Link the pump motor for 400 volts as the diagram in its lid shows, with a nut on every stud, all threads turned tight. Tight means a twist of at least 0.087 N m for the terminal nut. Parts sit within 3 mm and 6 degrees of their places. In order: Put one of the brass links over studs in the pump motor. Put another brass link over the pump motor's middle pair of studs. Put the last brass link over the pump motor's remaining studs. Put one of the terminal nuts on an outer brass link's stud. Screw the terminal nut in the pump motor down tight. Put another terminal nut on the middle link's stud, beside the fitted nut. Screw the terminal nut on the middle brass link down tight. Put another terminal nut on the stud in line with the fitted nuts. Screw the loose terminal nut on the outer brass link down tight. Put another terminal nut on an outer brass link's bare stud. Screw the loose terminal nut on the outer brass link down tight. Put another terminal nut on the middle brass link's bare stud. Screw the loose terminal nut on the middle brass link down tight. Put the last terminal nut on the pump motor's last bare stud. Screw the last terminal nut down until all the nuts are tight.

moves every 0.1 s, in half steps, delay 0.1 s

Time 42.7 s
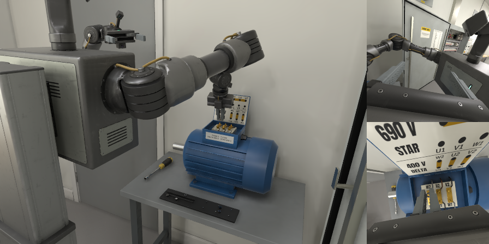C519 R544592538511595529593500464009e547507460 L448502503553507415415506448110e370548559

R501506498
R501512498
R501514498
R500512500
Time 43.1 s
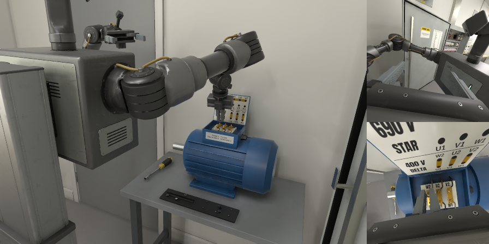C519 R544594538511595529593500464009e547508460 L448502503553507415415506448110e370548559

R500510500
R500508500
R500508500
hold
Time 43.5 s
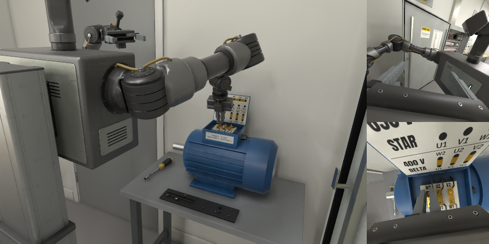C519 R544595538511595529593500464009e547509461 L448502503553507415415506448110e370548559

R501504498
hold
hold
R500500500
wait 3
R500500500500500500506
hold
